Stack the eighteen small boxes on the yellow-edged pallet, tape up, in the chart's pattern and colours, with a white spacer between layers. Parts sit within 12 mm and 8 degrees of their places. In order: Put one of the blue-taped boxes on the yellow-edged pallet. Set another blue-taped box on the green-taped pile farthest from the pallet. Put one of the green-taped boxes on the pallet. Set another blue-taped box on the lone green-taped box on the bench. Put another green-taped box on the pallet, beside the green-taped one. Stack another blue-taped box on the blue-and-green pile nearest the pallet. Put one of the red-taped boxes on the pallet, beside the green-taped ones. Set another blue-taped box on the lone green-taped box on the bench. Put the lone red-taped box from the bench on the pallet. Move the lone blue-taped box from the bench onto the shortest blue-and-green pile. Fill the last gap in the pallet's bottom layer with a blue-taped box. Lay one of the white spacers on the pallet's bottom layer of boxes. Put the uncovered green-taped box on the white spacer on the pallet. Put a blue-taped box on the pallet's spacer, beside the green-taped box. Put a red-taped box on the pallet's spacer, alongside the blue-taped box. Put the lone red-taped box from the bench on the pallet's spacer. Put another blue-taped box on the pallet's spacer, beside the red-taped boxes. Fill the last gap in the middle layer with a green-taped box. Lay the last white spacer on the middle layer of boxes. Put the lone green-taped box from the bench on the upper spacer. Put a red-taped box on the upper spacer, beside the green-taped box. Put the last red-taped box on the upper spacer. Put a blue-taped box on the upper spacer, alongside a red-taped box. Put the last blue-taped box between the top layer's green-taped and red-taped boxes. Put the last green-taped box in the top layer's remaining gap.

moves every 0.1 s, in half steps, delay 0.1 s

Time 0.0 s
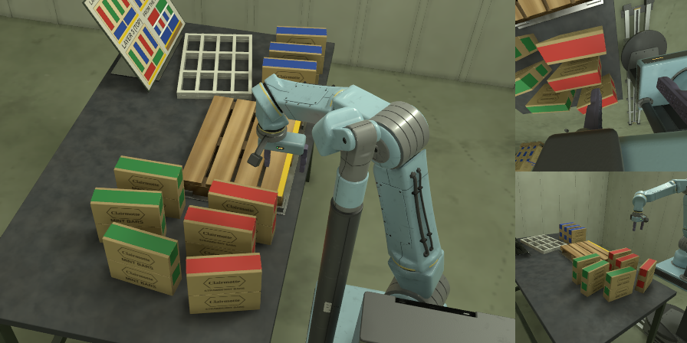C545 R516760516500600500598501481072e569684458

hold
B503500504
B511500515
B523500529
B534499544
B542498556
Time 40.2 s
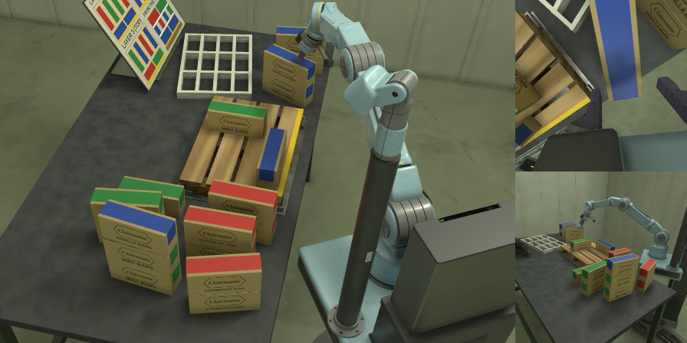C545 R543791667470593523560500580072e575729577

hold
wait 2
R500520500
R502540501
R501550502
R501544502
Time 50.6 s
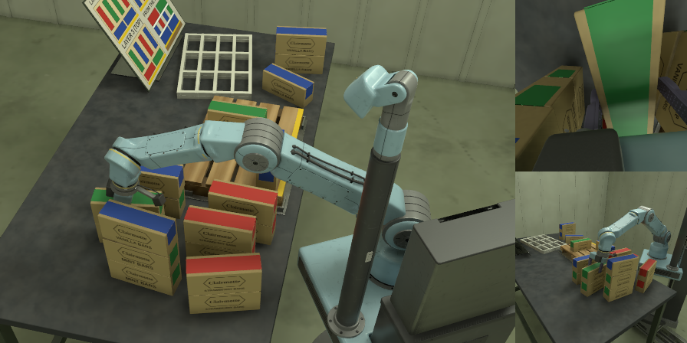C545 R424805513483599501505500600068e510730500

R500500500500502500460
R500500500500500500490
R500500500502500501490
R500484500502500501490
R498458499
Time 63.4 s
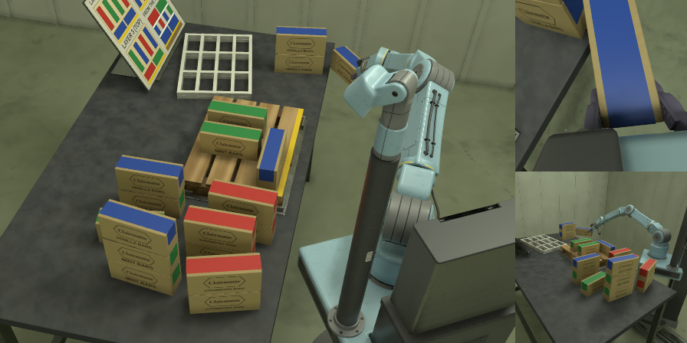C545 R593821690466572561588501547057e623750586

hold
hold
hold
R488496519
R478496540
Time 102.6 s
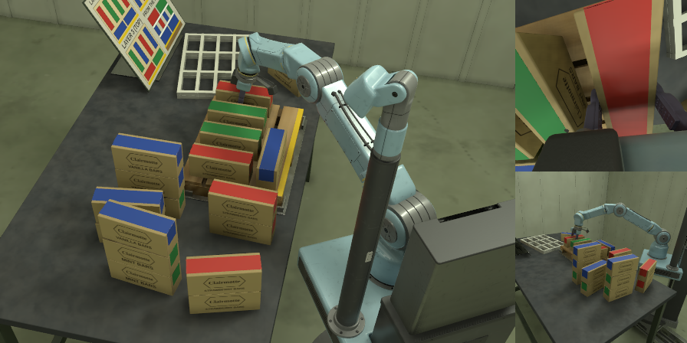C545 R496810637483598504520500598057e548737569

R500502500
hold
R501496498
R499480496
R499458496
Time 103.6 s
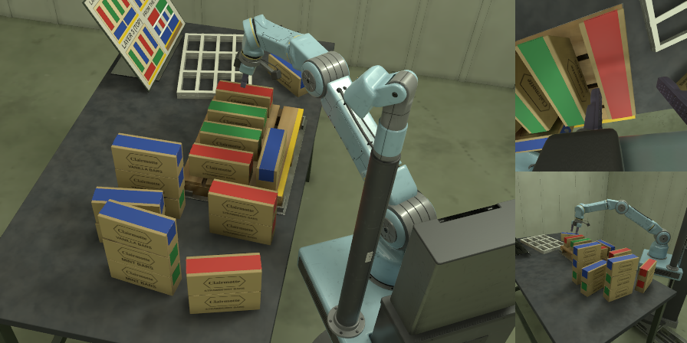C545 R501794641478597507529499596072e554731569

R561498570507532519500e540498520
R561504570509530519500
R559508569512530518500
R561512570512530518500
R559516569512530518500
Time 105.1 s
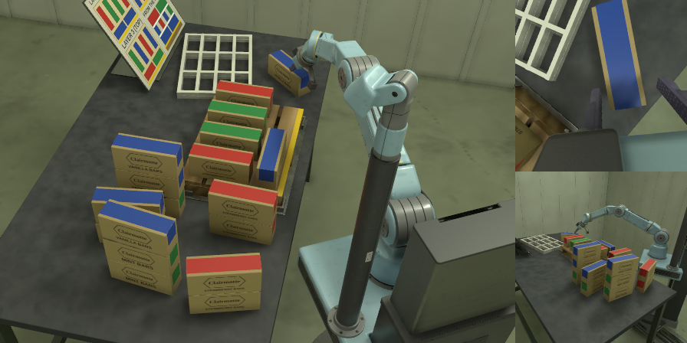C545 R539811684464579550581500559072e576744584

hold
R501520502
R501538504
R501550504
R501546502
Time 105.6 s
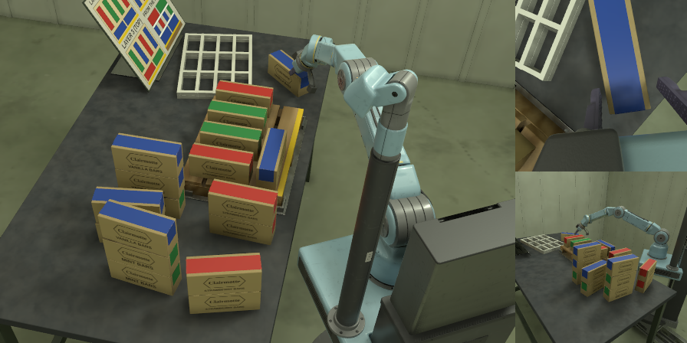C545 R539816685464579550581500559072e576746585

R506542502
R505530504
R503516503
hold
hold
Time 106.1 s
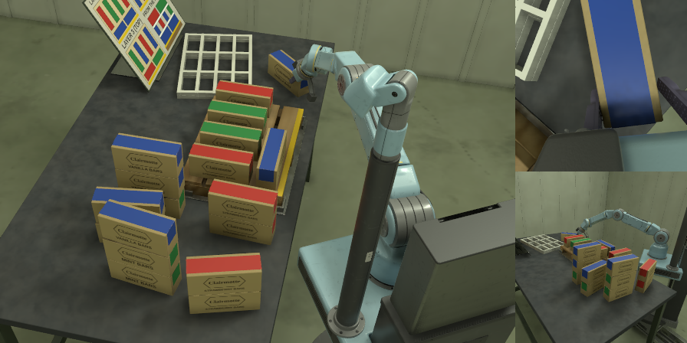C545 R540825686464579550581500558072e577752587

hold
R500500500500502500460
R500500500500502500460
R500500500500500500460
R500500500500500500460
R500500500500500500490
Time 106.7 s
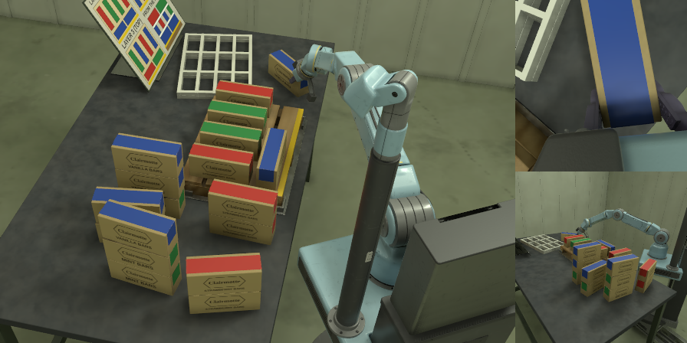C545 R540825686464579550581500558057e577752587

R500500500500500500490
R500486500503498497490
R498462499506492493500
R493440502512486489500
R491440502516482482500
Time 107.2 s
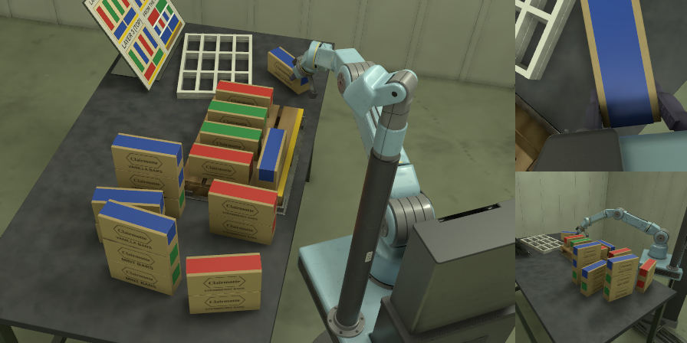C545 R540818686465579551578494562057e576748586

R489452501519480478500
R489460501521478479500
R491468504521476479500
R489472503519478478500
R489474501519478478500
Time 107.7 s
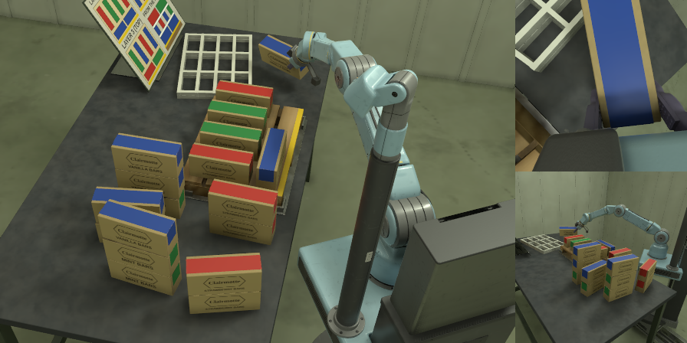C545 R537809686470577557561470573057e573743583

R489476501521476479500
R489480501521478479500
R489482501519478478500
R487480501519478478500
R489482501519478478500
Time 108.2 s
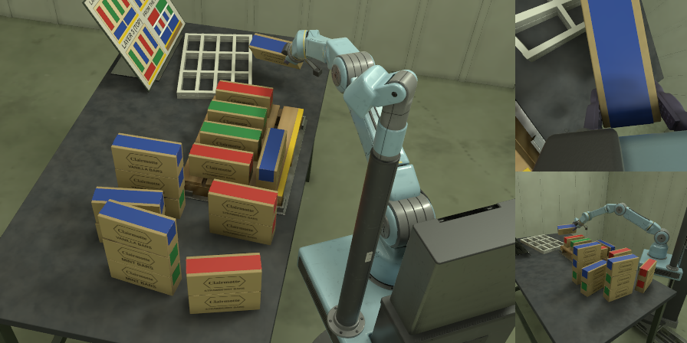C545 R534803686474572564533445576057e571739580

R489484501519476478500
R489484503519476478500
R491486504521478479500
R487486501520478481500
R487486501519478478500
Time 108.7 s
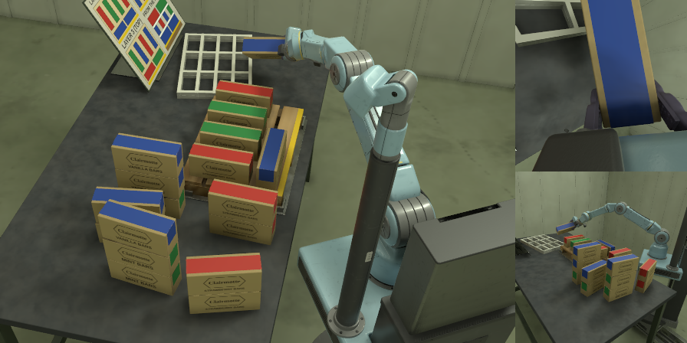C545 R531800687474567570506429570057e570737579

R489486501519478478500
R487490501519478478500
R489490501519476478500
R485492500518476480500
R489492501518478480500
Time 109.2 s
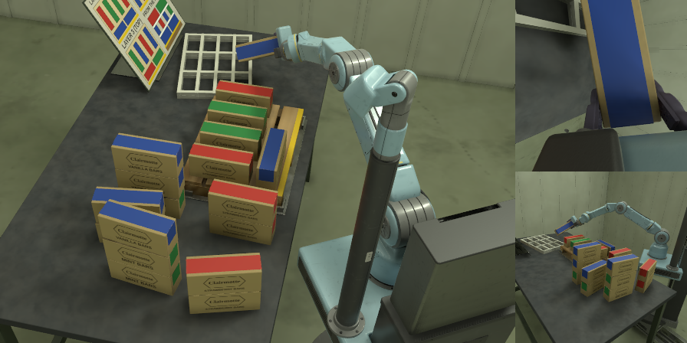C545 R527797687472561574475421556057e569736578

R489492501519478478500
R487494501519478478500
R487494501518478480500
R487496501518476480500
R487496501518476480500
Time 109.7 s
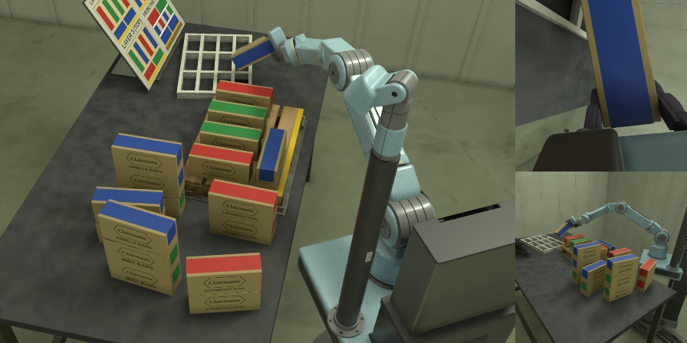C545 R524796687468554578449421534057e568735578

R487498501519478478500
R487500501518478480500
R488504499518476480500
R492510500518480482500
R490516499515484485500
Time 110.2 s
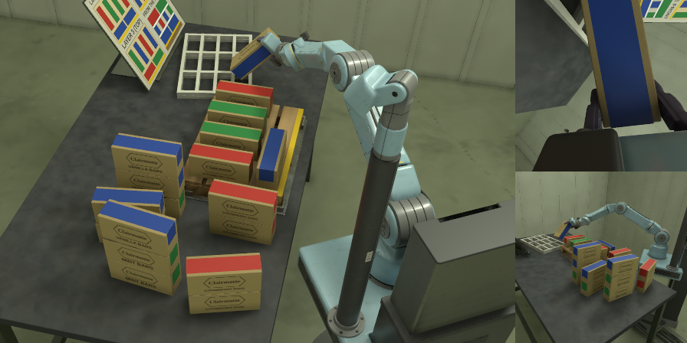C545 R521797687462549579428431508057e569737579

R492516500509488490500
hold
hold
hold
hold
R500518500
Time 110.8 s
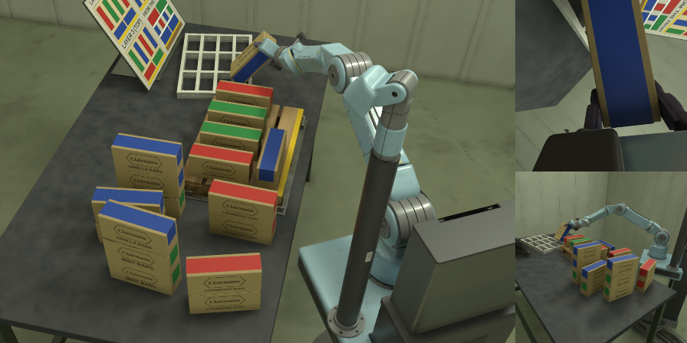C545 R519799687460547579424435499057e569739580

R500536500
R500540500
R501528498
R507520498e503510505
R511516497e509504505
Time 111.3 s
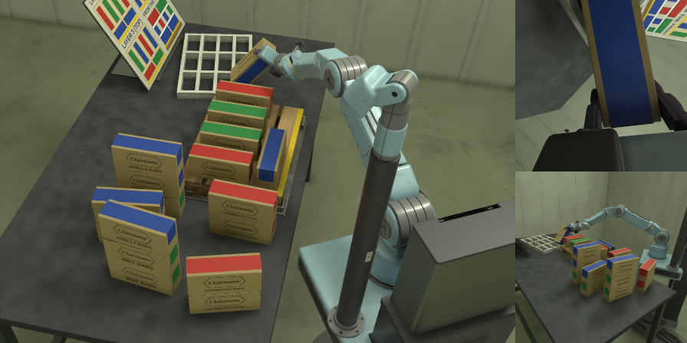C545 R519807687460547579424435499057e566743581

R524506496e515494504
R538504492e522484502
R553502490
R560500488
R564500487
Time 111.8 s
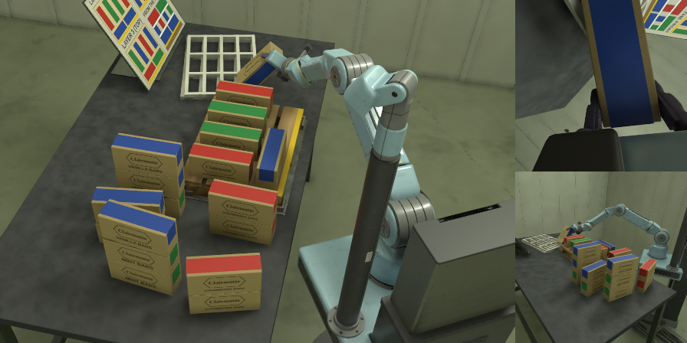C545 R528809685458546579425434498057e574739582

R566500488
R566500488499502498500
R565502490
R562502487
R566502486499504498500
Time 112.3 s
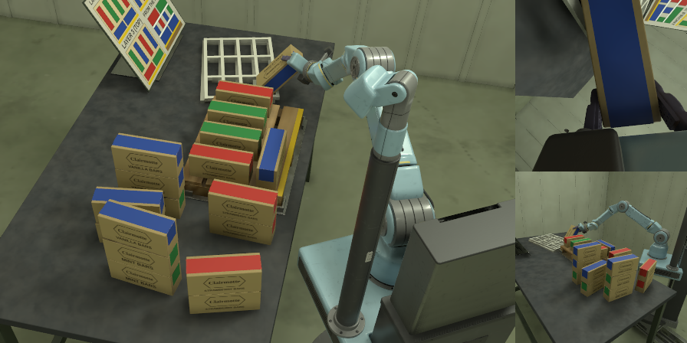C545 R544809682458546578425434498057e584734581

R565500483499506498500e529478492
R565502483499508498500e526478491
R564500481499510498500e516476488
R562500478499510498500e512476487
R561500476499512496500e510478486
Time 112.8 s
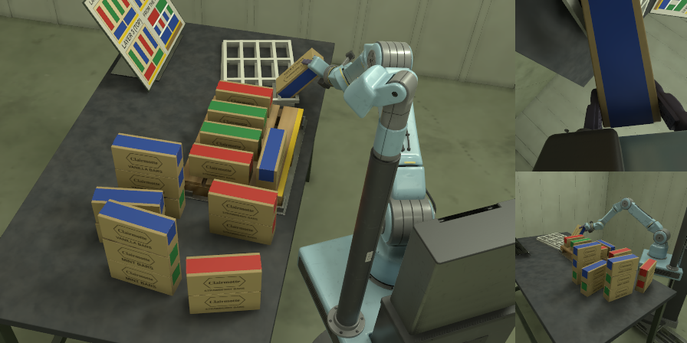C545 R561809677461546580425434501057e593728579

R559500475499512496500
R561500476499512498500
R563498476499512498500
R561498476499512498500
R559496475499512498500
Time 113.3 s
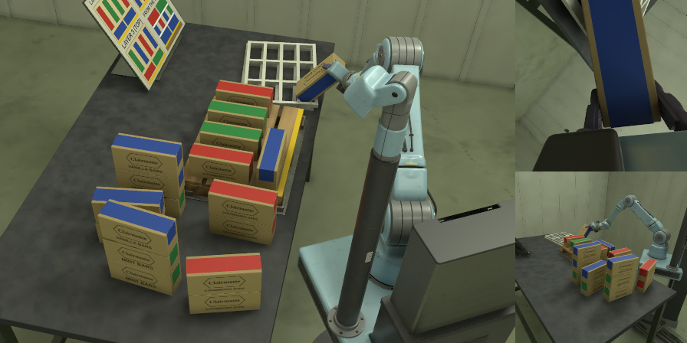C545 R577809671469546583425434509057e598723576

R560498478501512498500
R560498480501510498500
R557500483
R556500487499506498500
R543500489
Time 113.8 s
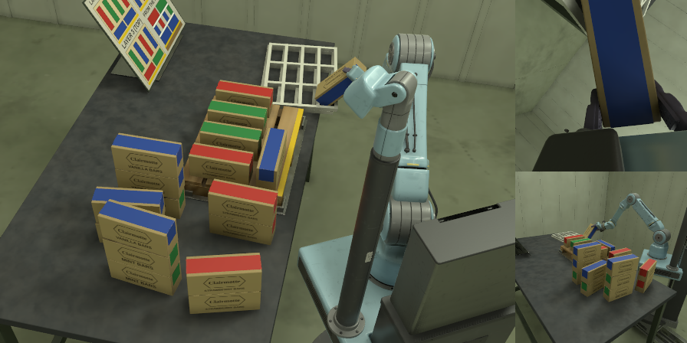C545 R593808665476547585426435514057e604719573

R533496493
R518480495
R509460498500502500500
R498446499e505468474
R498446499e508470473
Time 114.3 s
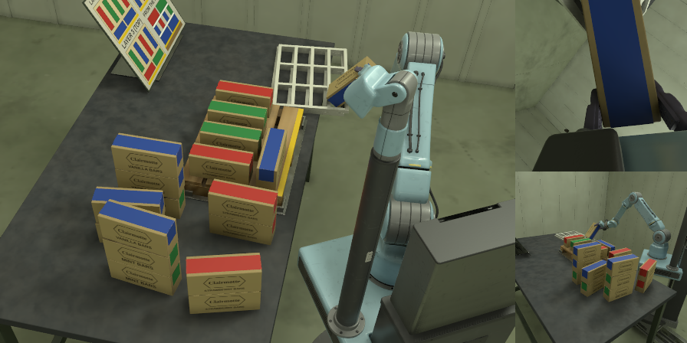C545 R600804663478548585425436516057e607715570

R500464500e505482483
Re504494495
hold
hold
R493470496
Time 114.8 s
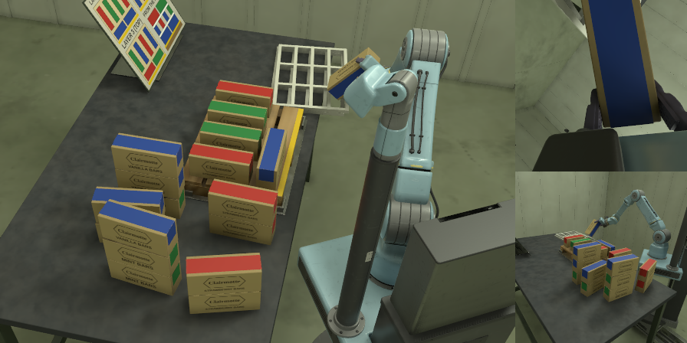C545 R600797663478547585425436516057e608711566

R486442492499502504500
R468422480496504505500
R454420472491504508500
R438424463489504509500
R429432457487506511500
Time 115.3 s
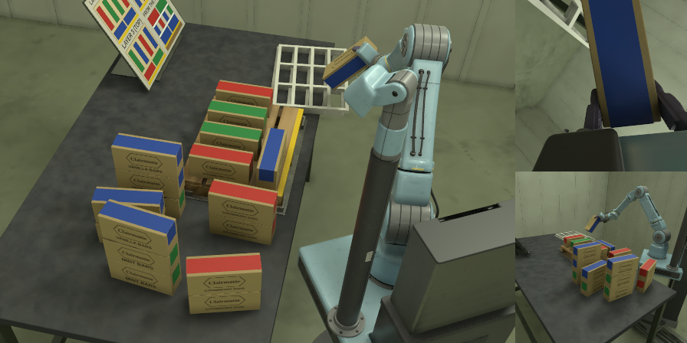C545 R592781658478551583428434521057e604699553

R420444452484506512500
R421450450484508512500
R419456448484508512500
R416462445484508514500
R417466443484506514500
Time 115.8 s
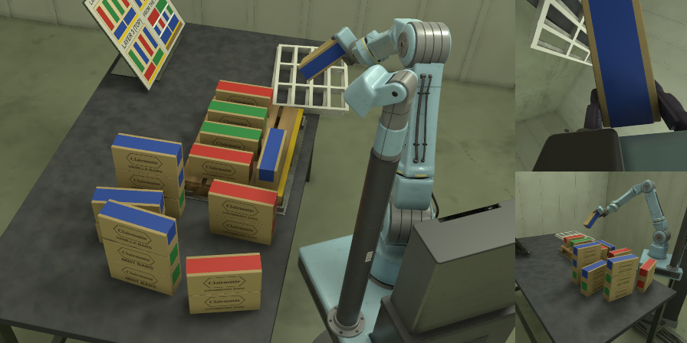C545 R573768646478561576436432535057e599691541

R415468442484506514500
R415472440482508513500
R416474438482508513500
R416476436484508514500
R417478435484508512500e468490466
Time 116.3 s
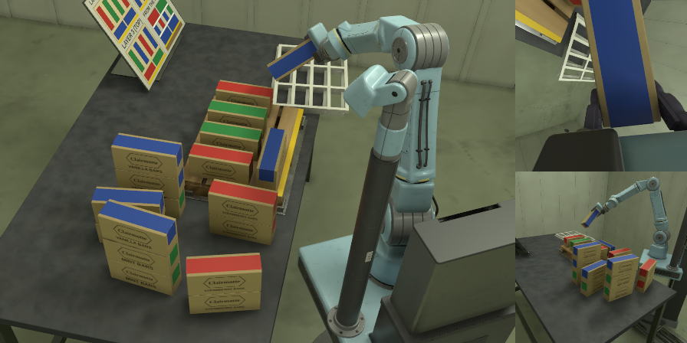C545 R548759628475571566448433553057e592685528

R415480432482508513500e471492469
R417480433482506513500
R421482434482506513500
R416484430482508513500
R417486428482508513500
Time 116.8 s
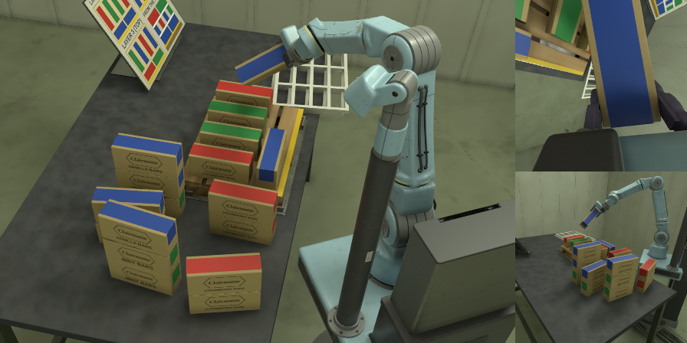C545 R527755611471578555458438566057e586684522

R420488429484508514500
R421490427484508514500
R420492425482508513500
R421492425482508513500
R421492425482506513500
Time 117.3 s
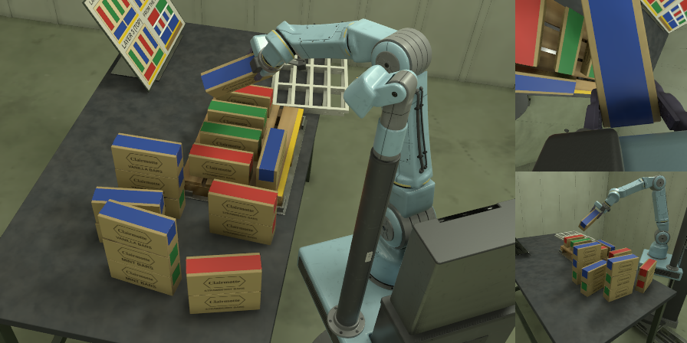C545 R503753589465584542472448581057e580684518

R425494422482506513500
R425498422482508513500
R425498420484508514500
R427498421484506514500
R429500421482506513500
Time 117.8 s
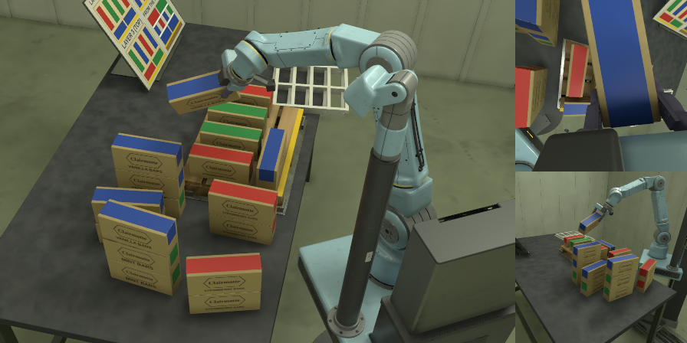C545 R484752569459586530482460590057e574685517

R429504421482508513500
R428506417482508513500
R432508416484508514500
R434510419484508514500
R432512416482506513500
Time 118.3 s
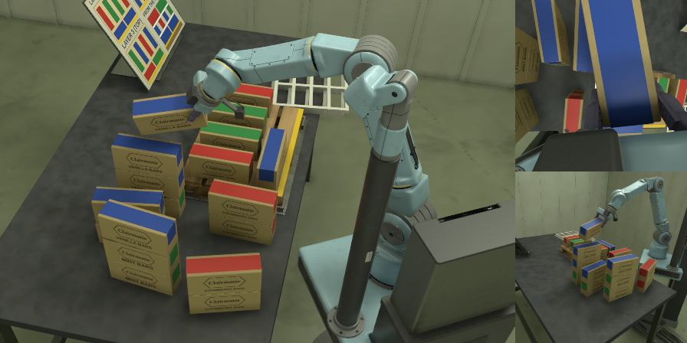C545 R464754547451585518493475597057e565687516

R434516417482506512500
R437522415484508512500
R440530418485506515500
R442540421484506514500
R454558437487506511500
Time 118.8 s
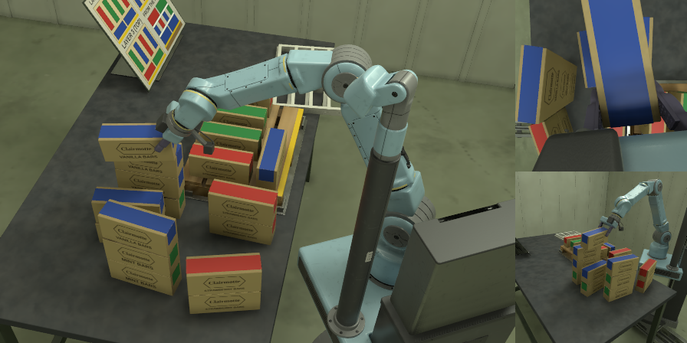C545 R445761522441581507502493600057e550693512

R466574453491504508500
R484574475
R496562493
R504534501499500502500
hold
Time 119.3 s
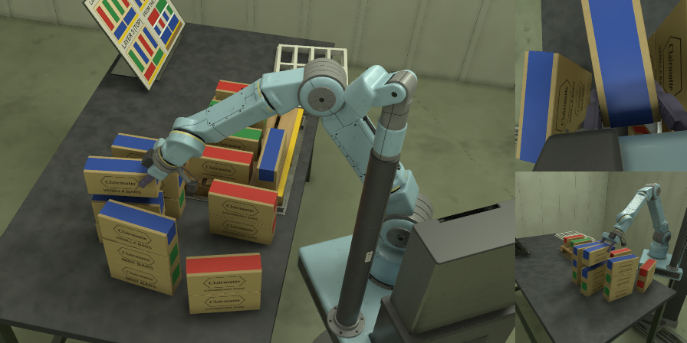C545 R439779513439579503505500600057e541698510

hold
hold
R499510502
R500520500
R500526500
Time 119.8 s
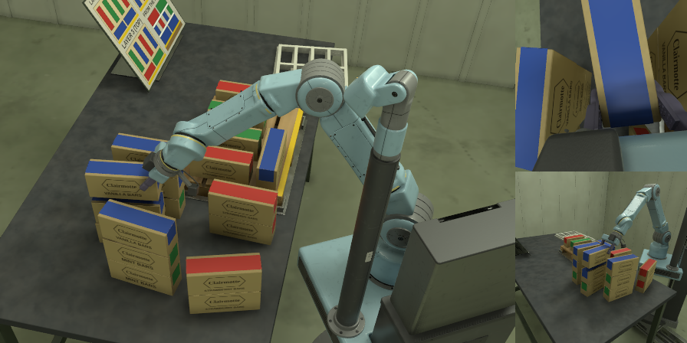C545 R439780513438579503505500600057e540698510

R500522500
R500512500
hold
hold
hold
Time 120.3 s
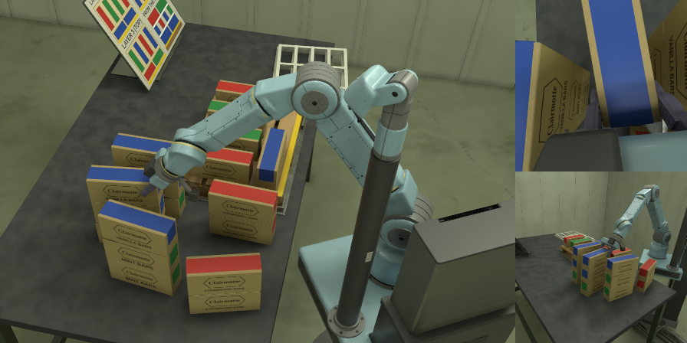C545 R439785513438579503505500600057e538700510

R500504500500500500515
hold
hold
hold
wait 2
R501490498
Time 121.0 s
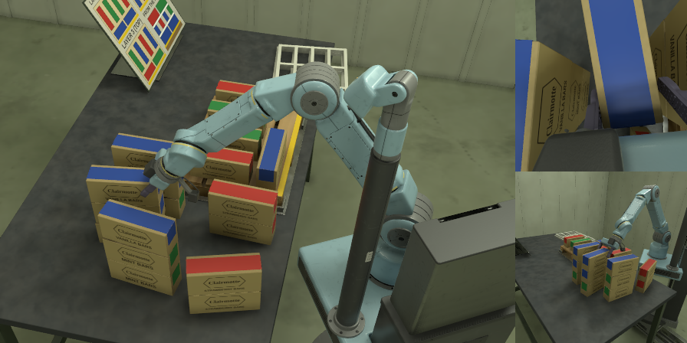C545 R439785513438579503505500600072e538700510

R499474496
R500450494
R500428494501500498500
R497424480498504491500
R493436459499510483500
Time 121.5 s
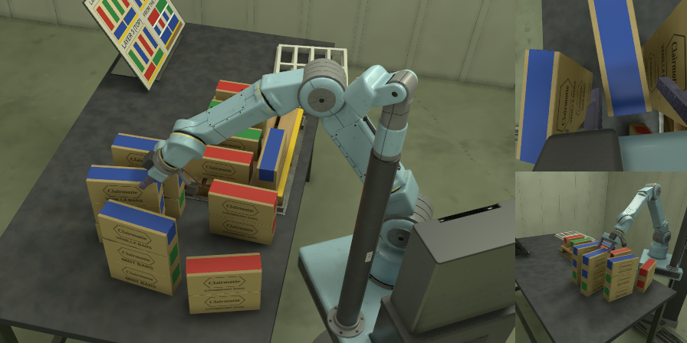C545 R439775512439579503505500600072e542697509

R491456437499514475500
R491474429498518472500
R491488429496518470500
R492498427494516469500
R491506429494516471500
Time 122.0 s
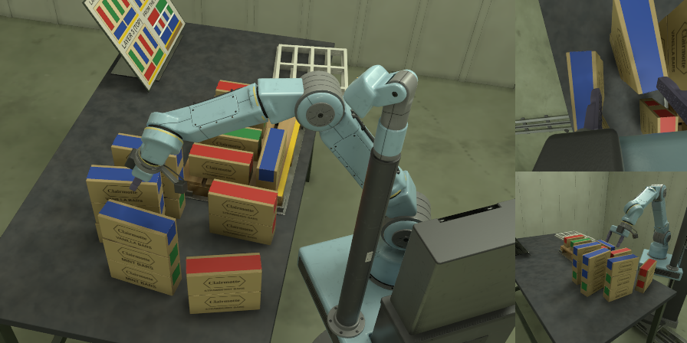C545 R437764496458591508518500598072e537699497

R491516429493518473500
R493526438495514476500
R495536453495510482500
R497532474496506491500
R501516490497502495500
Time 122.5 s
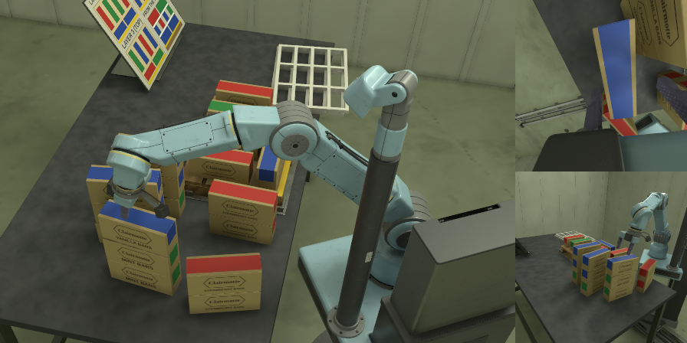C545 R435770479482598506532500595072e524711488

hold
hold
hold
hold
R501518504500502500500
R504538509
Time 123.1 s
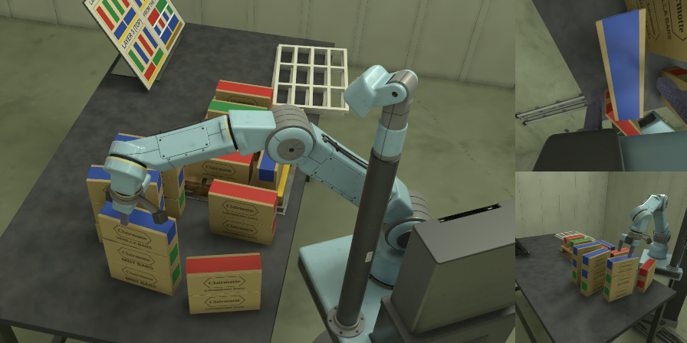C545 R435771478484598505532500595072e523711488

R502550509
R503546505
R503542505
R502532507
R500518506
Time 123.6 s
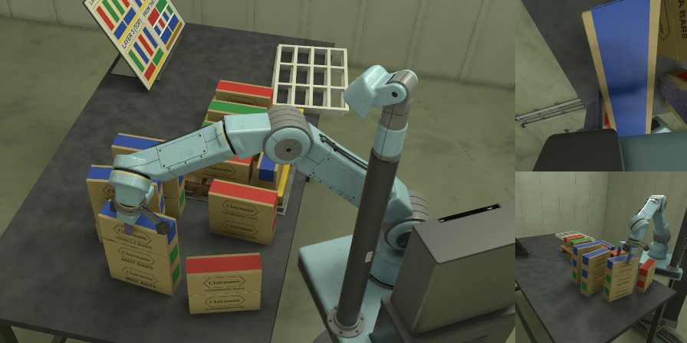C545 R436783480484599505533500594072e522712489

R501504502
hold
hold
R500500500500500500460
R500500500500500500460
R500500500500500500460
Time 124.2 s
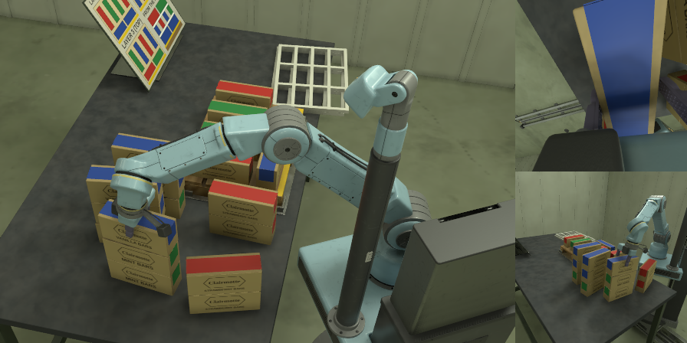C545 R436785480484599505533500594072e522713489

R500500500500500500460
R500500500500500500490
R500500500502500501490
R500496500502500501490
R500470500
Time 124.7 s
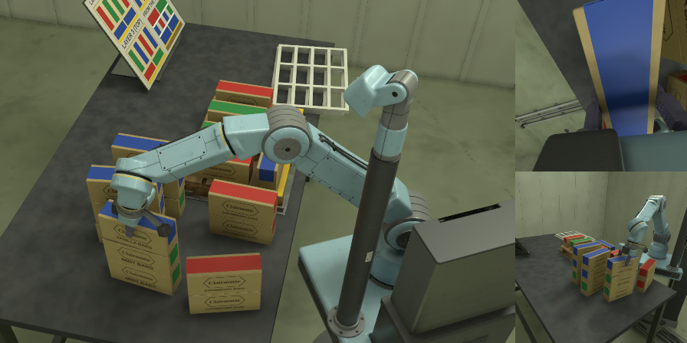C545 R436785480484598506533500594057e522713489

R499440502
R504412507500502500500
R510402517500506500500
R524410540500512500500
R540428563500518500500
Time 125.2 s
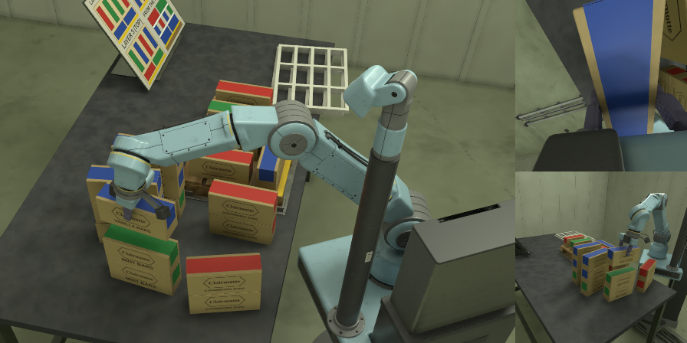C545 R437765483483598506536500593057e528707490

R548446580500522500500
R552456588500524500500
R554468588501526498500
R555476591501526498500
R557480593500526500500
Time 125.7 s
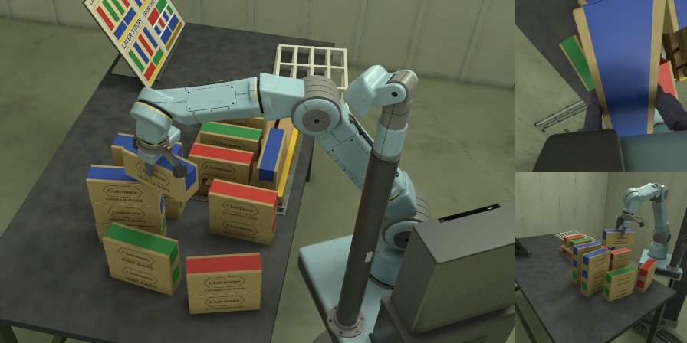C545 R449754503485598509554501584057e538698497

R557484593502526501500
R557490591502526499500
R555492591501526498500
R556494595501528498500
R558498594500528500500
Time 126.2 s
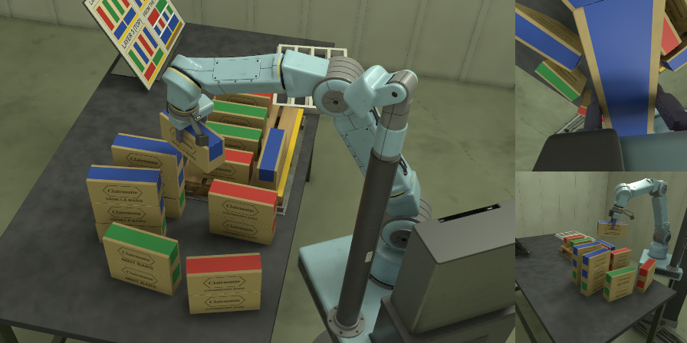C545 R466751531488598513575500566057e552691505

R557500591500526500500
R557502593501526498500
R555506591501526498500
R557508591500526500500
R558510594502526501500
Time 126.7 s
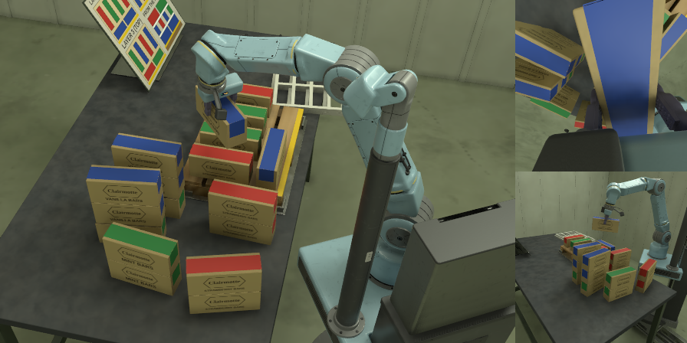C545 R482752557492599515589501546057e557689512

R557512591502526499500
R556514589501526498500
R557518591501528498500
R554522588500526500500
R554526588500526500500
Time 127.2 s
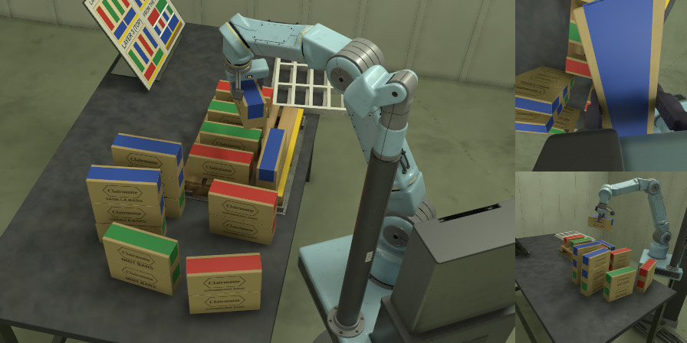C545 R497757582496598517598500522057e558691520

R554528588501526498500
R554532588501526498500
R551536583502524501500
R554544582502522499500
R548552578501522498500
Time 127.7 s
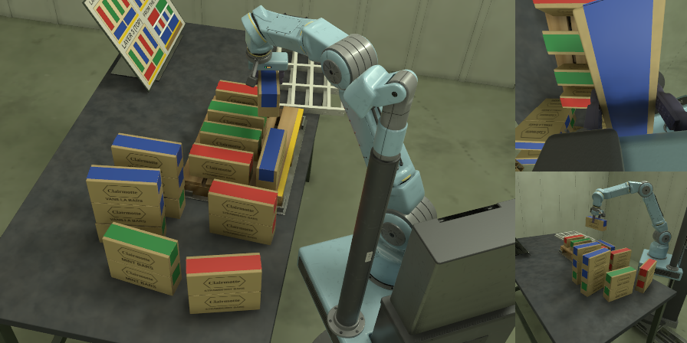C545 R512766606500598518600500498057e557697533

R546560573500522500500
R541570562500518500500
R533582551501516498500
R520594533501510498500e477542537
R511598513e475538528
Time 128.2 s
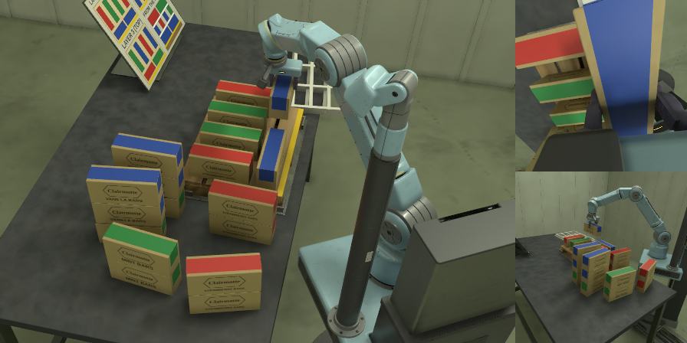C545 R522784623503598517598500482057e554705545

R502584501
R501568498
R501534498
R501510498
hold
